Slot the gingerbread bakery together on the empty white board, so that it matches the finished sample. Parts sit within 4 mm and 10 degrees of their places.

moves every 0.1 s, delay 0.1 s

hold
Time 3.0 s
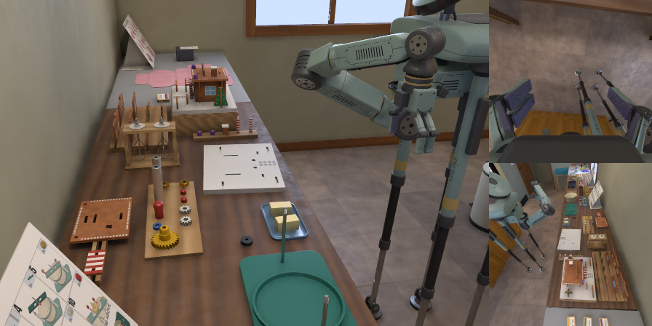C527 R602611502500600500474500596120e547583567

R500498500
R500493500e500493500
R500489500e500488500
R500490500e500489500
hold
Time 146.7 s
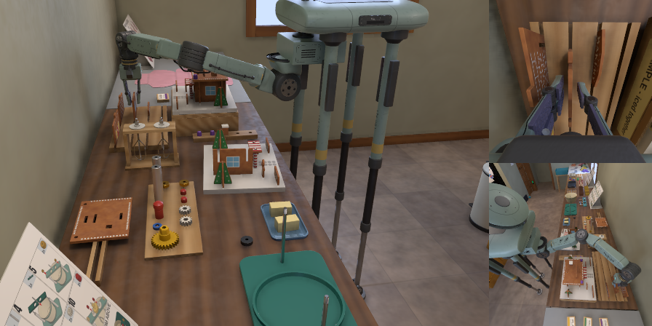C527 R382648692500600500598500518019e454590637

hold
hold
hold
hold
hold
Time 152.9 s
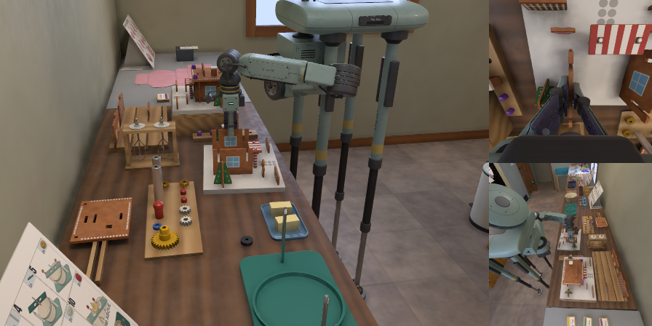C527 R488646596501600500509500400005e577595583

R500506501
R500504501
hold
hold
R500501500500500500518
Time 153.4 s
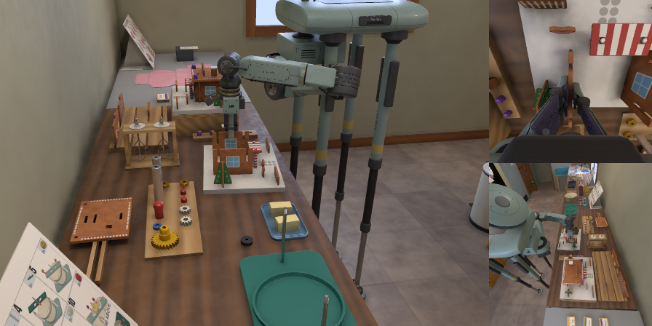C527 R488648596500600500509500400005e577596583

hold
hold
hold
hold
hold
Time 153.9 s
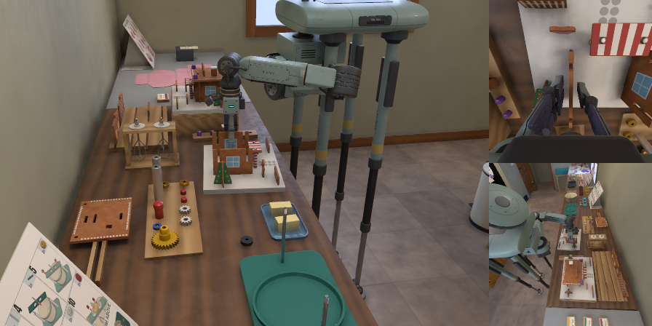C527 R488648596500600500509500400024e577596583

R500496500
R500482500
R497468502500499500500
R488461510500495500500
R476463519500491500500
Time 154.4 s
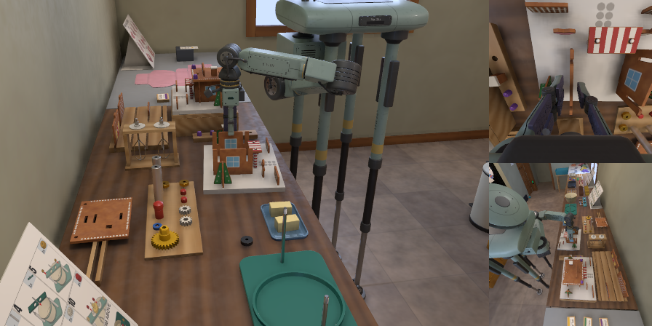C527 R486637598500600500511500401024e574590584

R466471527500486499500e456478491
R459479533500483500500e443491484
R455486535500482500500e436501482
R454489536500482500500e434499488
R454491537501482500500e434498494
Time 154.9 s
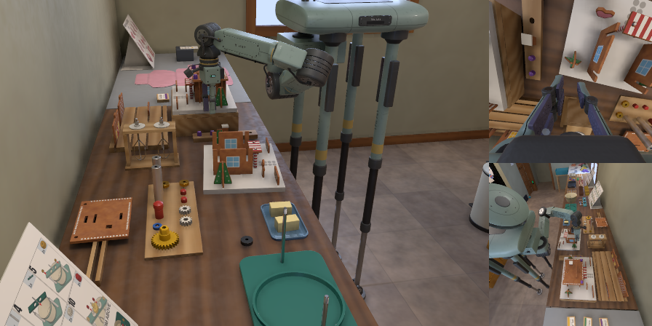C527 R466626614501600500539499408024e546584578

R455492537500482501500e441488504
R455493536500482501500e441490508
R455495536500482501500e443492512
R454496536500482501500e441499514
R454497536500481501500e443499518
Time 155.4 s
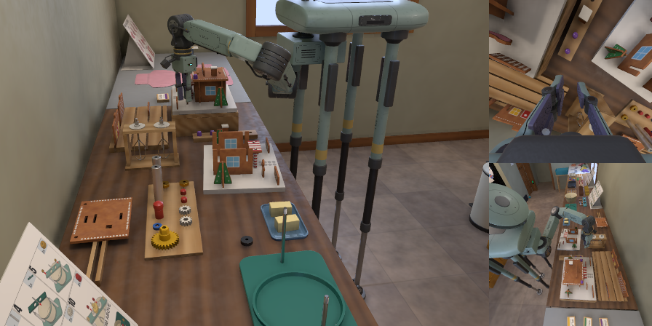C527 R442623633501600500566499425024e514580582

R454497536500481501500e443504520
R454498536500482501500e447503524
R453500537500482501500e451499530
R453500536500481501500e456494534
R453500536500481501500e454502536
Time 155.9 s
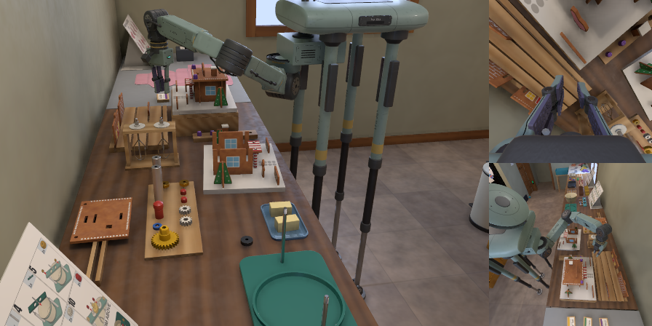C527 R418622652501600500587499451024e486579596

R454501536500482501500e455510536
R454504536500482501500
R453505536500481501500
R453505536499481502500
R453506536499481502500
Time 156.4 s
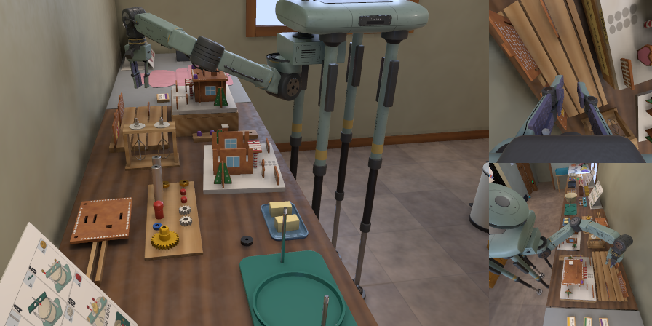C527 R394623670502600501598498482024e465582619

R454509535500482502500
R455511534500482501500
R457515532500483501500
R461520529499485501500
R473525518499490502500
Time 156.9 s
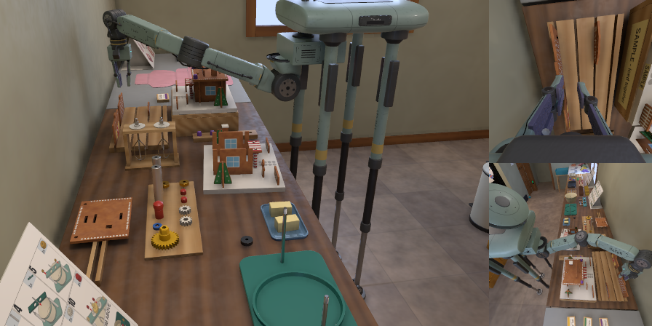C527 R373629688502600501599498513024e451590651

R486524509499495502500
R493516501500498502500
hold
hold
hold
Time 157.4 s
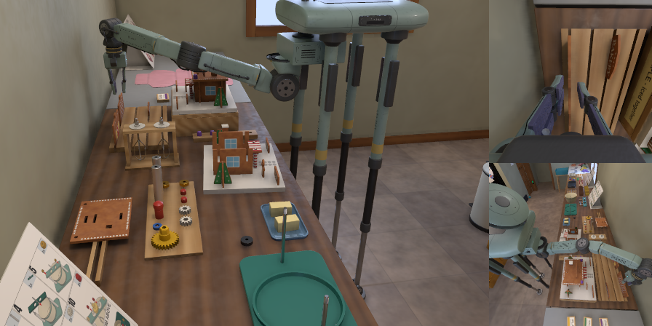C527 R369636690500600500598500517024e450593655

R500500499
hold
R500508499
R500521497499499500500
R499529497
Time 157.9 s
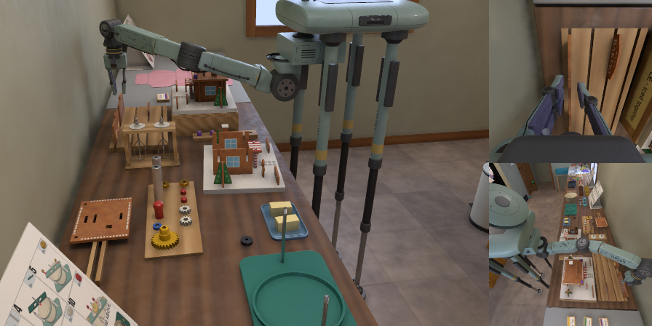C527 R369639690500600500598500518024e450595653

R499528498
R500518500
hold
hold
R500499500500500500476
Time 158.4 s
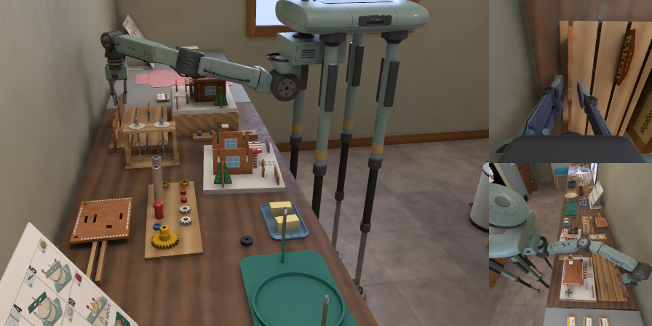C527 R369647689500600499598500518024e449598650

hold
hold
hold
hold
hold
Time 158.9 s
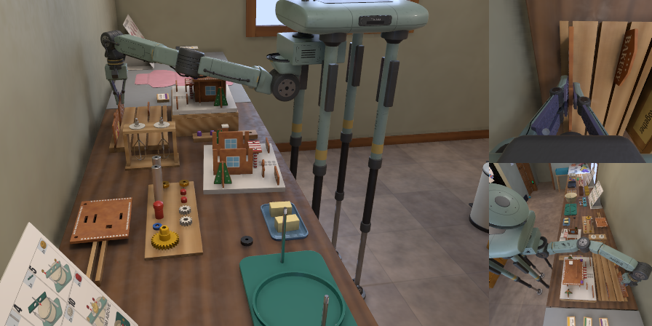C527 R369647689500600499598500518005e449598650

hold
hold
hold
hold
R500485500
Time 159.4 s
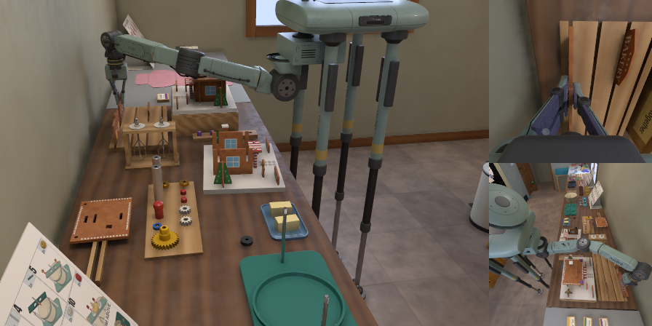C527 R369647689500600499598500518005e449598650

R500469499
R504454496
R508450492
R515449485
R522454478
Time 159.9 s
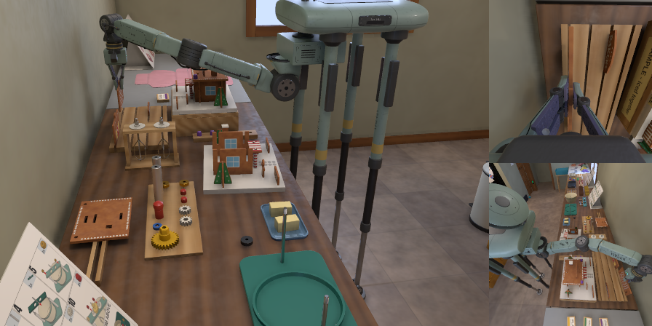C527 R372626686500600500598500518005e452588651

R528460471500501500500
R532466467
R534473464
R535477463
R537481461500501499500
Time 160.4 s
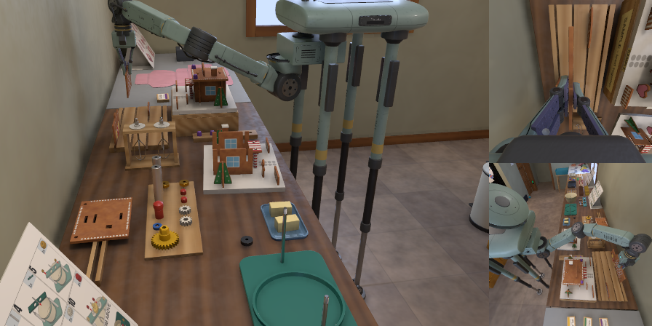C527 R388609670499600499598501517005e464576628

R538484461e529493455
R539487460500501498500e530498456
R539490459501501498500
R539492459
R540493459500501499500
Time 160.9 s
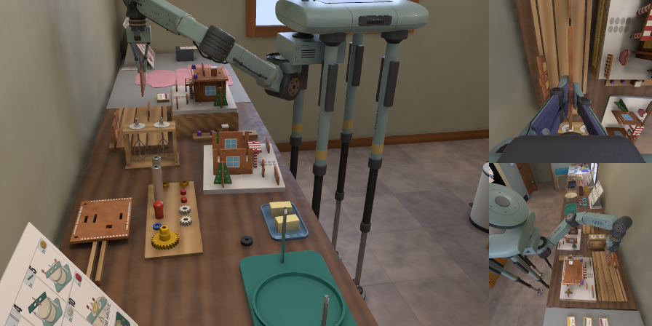C527 R408603649499600500599501515005e481573606

R539494459
R539496459500501499500
R540498458500502499500
R540499458e541508472
R540501459e541511474
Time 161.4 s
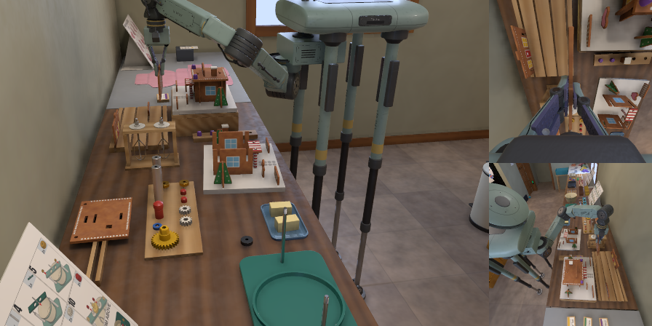C527 R428601628499600499599501513005e503573590

R540502459500501499500e543510477
R540503458e547506481
R540504458501501499500e547508484
R540506458501501499500e545513485
R539507459500501499500e542517486
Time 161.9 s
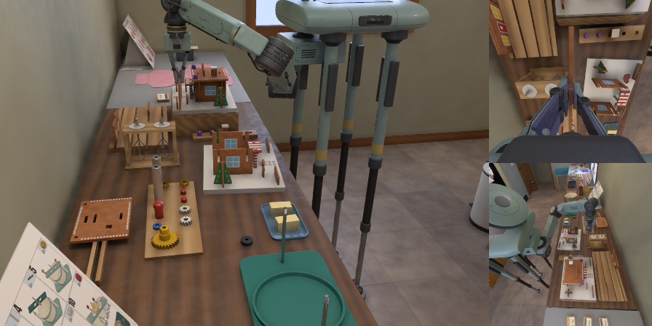C527 R449603608499600500599501511005e527579580

R539508459e545513491
R539510460500501499500e547510496
R539512460e549507500
R537514461500501500500e548504504
R534518464500501500500e546499509
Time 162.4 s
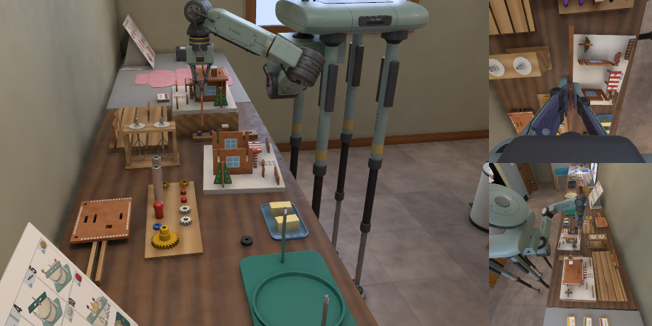C527 R469608587500600500600500510005e551584578

R530522469e538505507
R521524479e526511502
R511524489
R503515496
R501506499
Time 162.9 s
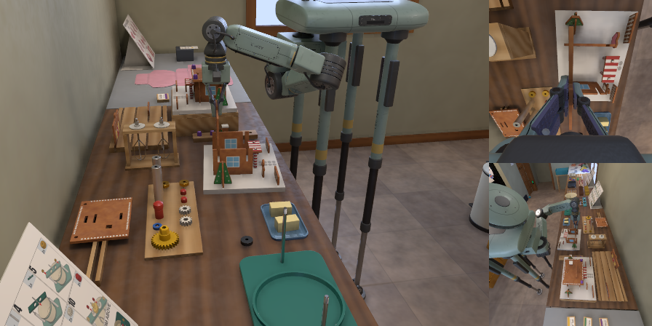C527 R478619577500600500600500509005e563588580

hold
hold
R500507501500501500500
R501516502
R501522501
R500522501
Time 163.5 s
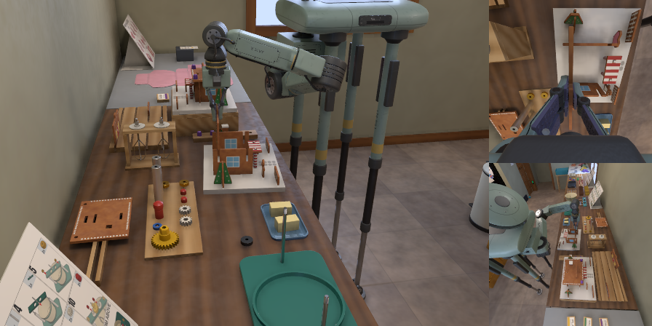C527 R478624578500600500600500508005e565591579

R500521501e505501502
R500520500e506493505
R500512500e505492505
R500504500
hold
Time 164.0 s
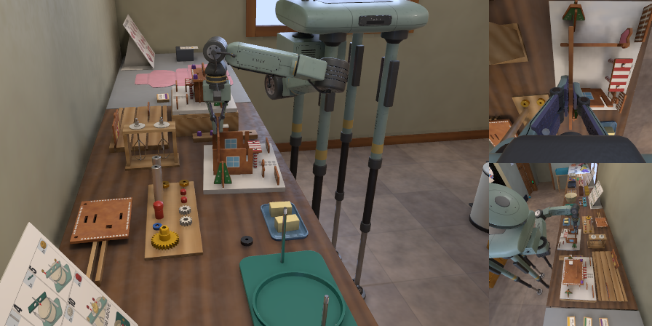C527 R478633578500600500600500508005e567590580

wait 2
R500500500
R500501500
R500503500
R500505500
R500506500
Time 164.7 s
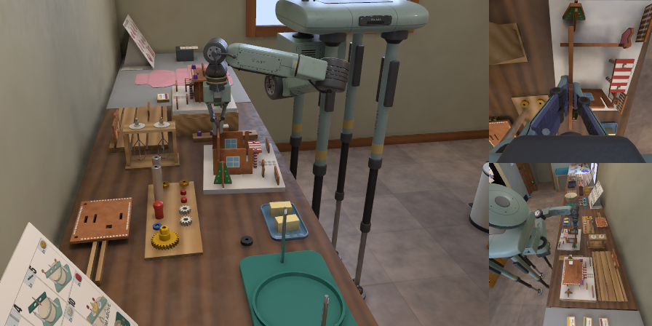C527 R478634578500600500600500508005e567591580

R500506500
R500506500
R500506500
R500506500
R500505500
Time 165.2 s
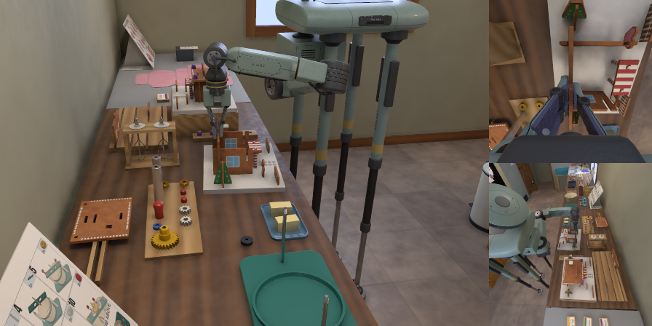C527 R478637578500600500600500508005e567592580

R500505500
R500506500
R500506500
R500506500
R500506500
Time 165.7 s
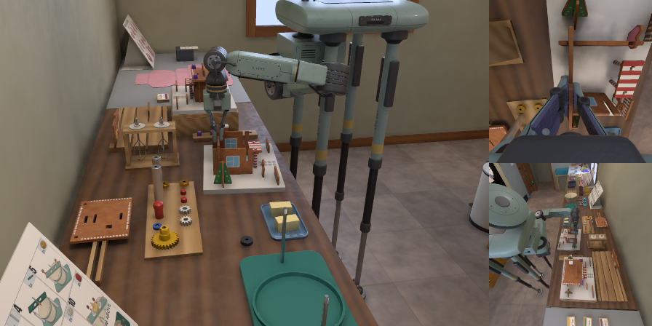C527 R478640578500600500600500508005e568593579

R500506500
R500505500
R500505500
R500506500
R500506500
